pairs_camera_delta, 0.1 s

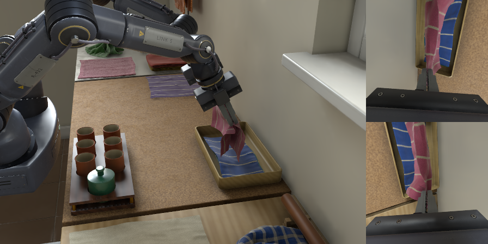R 130 -5 1106, 44 76 48, 88 -48 -5, 2. L 97 -85 1262, 44 76 47, -88 48 6, 2. Base. Camera 676, -1 -89 -45

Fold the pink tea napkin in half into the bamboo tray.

R: position x=+22 y=+1 z=+2 rotation rx=+1.3 ry=+2.4 rz=-4.8 grip=+3 | L: position x=+22 y=+0 z=+2 rotation rx=+1.3 ry=+2.0 rz=-5.0 grip=+2 | base forward=+0 left=+0 turn_left=+0.0
